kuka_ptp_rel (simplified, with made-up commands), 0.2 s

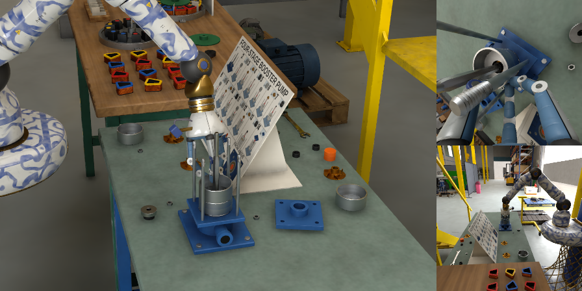R joints 16 39 0 100 -41 39 -73, 530 -238 120, 3 -43 -90, 1 90 -43, 4, tips 0 -14 147, 7 5 145, -6 4 146. Torso joints 570. Base. Camera 133 -1607 958, 25 85 -47, 96 -28 2

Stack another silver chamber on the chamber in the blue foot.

PTP_REL {A1 0.04, A2 -0.03, A3 -0.01, A4 0.06, A5 -0.02, A6 -0.06, A7 -0.01}
GRIP(9.8)
SET_thumb({thumb_x 0.0, thumb_y -2.7, thumb_z 0.3})
SET_index({index_x 2.8, index_y 1.7, index_z 0.5})
SET_middle({middle_x -2.9, middle_y 1.9, middle_z 0.4})
